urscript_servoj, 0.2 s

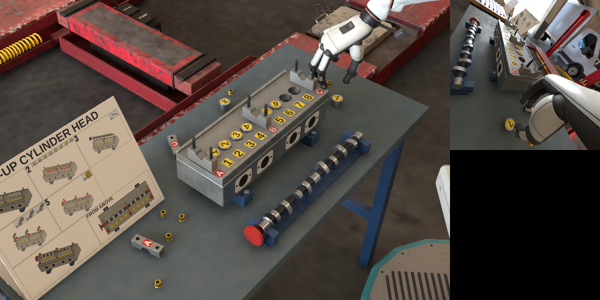R joints 58 16 105 29 65 -117, 460 -373 96, 3 1 -100, 96 26 3, 52, tips 21 30 176, 34 103 178, 8 103 178, -14 57 94, -31 56 84. Torso joints 416. Base. Camera 691 1104 1178, 5 -73 -68, -100 -7 0
servoj([1.0115, 0.2835, 1.8399, 0.5044, 1.1369, -2.0497])
rq_move(158)
set_thumb([0.021, 0.030, 0.176])
set_index([0.034, 0.103, 0.178])
set_middle([0.008, 0.103, 0.178])
set_ring([-0.014, 0.057, 0.094])
set_little([-0.031, 0.056, 0.084])
set_torso([0.416])
set_base([0.000, 0.000, 0.0000])

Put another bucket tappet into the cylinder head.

servoj([1.0280, 0.3023, 1.8808, 0.5091, 1.1277, -2.1225])
set_little([-0.030, 0.055, 0.084])
set_base([0.000, 0.000, 0.0001])
